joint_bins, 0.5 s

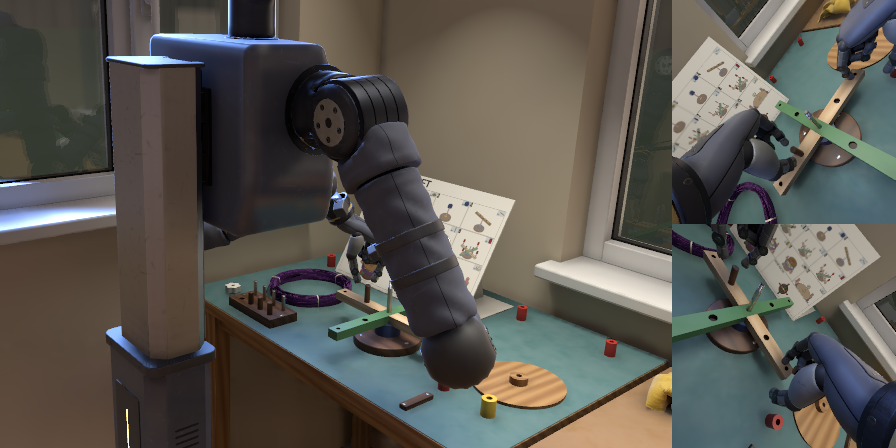R joints 3 35 -42 124 12 -67 27, 383 -105 81, 0 0 -100, 89 46 0, 26, tips 15 18 124, 15 76 126, 6 43 74, -10 40 66, -22 39 60. L joints -1 19 -26 126 13 -80 9, 406 100 123, -2 -1 -100, -90 43 1, 10, tips 15 -29 125, 16 -64 126, 6 -44 70, -10 -40 63, -21 -39 57. Torso joints 778. Base. Camera -588 -953 658, 63 73 -28, 76 -64 4

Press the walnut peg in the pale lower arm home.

128 128 128 127 128 128 128 70 128 128 128 128 128 128 128 128 128 128 128 128 128 128 128 118 132 129 131 127 135 128 28 128 128 128 128 128 128 128 128 131 128 128 130 128 128 128 128 128 128 128
